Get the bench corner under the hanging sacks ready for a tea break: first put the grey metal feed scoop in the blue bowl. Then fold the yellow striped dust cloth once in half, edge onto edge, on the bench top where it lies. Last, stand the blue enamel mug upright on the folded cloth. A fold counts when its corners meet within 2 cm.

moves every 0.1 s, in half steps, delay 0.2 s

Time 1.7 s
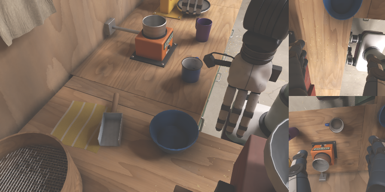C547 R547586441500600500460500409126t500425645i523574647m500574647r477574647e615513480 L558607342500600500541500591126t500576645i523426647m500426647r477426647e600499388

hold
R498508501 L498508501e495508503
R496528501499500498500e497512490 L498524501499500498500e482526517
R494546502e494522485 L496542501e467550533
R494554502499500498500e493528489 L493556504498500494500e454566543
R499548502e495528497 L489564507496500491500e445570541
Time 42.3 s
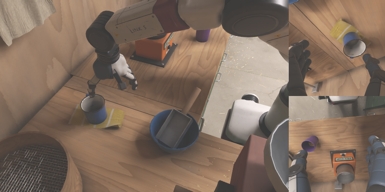C547 R576599469500600500460500409126t500425645i523574647m500574647r477574647e630532527 L476628381492598519409500459115t500567645i523434647m500435647r477434647e549541341

hold
hold
hold
hold
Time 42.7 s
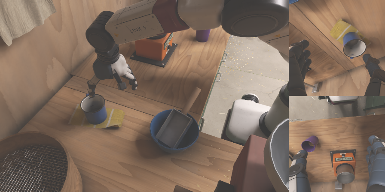C547 R576599469500600500460500409126t500425645i523574647m500574647r477574647e630532527 L476628381491598519409500459115t500567645i523434647m500435647r477434647e549541341

hold
hold
hold
hold
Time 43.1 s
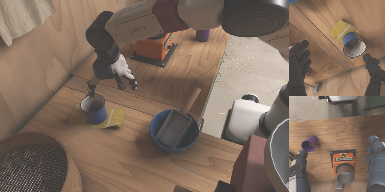C547 R576599469500600500460500409126t500425645i523574647m500574647r477574647e630532527 L476628381491598519409500459115t500567645i523434647m500435647r477434647e549541341

done
